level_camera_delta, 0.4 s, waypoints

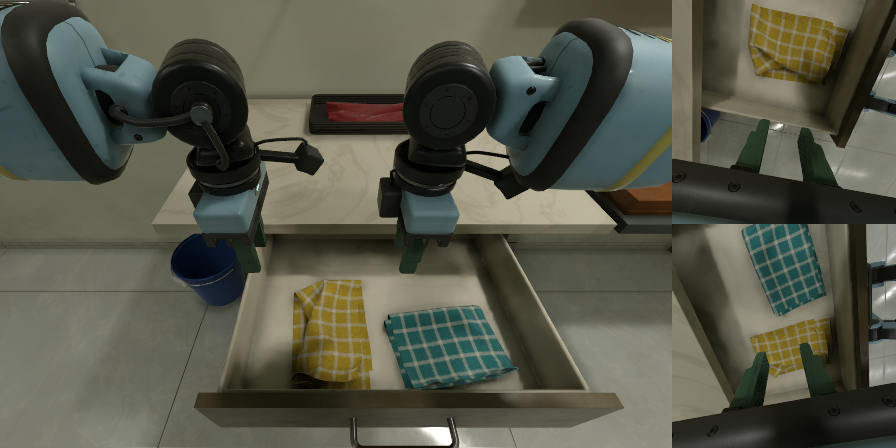R 95 304 252, 0 100 0, -1 0 -100, 36. L -110 302 250, 1 100 0, 0 0 -100, 34. Base. Head 0 45. Camera 1200, 0 71 71, 100 0 0

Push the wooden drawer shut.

R501498500500500500500 L498499501500500501500
